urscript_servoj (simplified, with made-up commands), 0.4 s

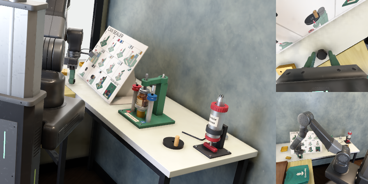R joints -16 56 86 0 38 -89, 570 81 19, 0 -1 -100, -96 -27 0, 44. Torso joints 494. Base. Camera -1194 -546 642, 93 15 -33, 21 -97 14
servoj([-0.2860, 0.9738, 1.5005, -0.0069, 0.6697, -1.5486])
rq_move(154)
set_torso([0.494])
set_base([0.000, 0.000, 0.0000])

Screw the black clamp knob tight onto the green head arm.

servoj([-0.2846, 0.9737, 1.4998, -0.0072, 0.6714, -1.5497])
rq_move(255)
set_base([0.000, 0.000, 0.0001])
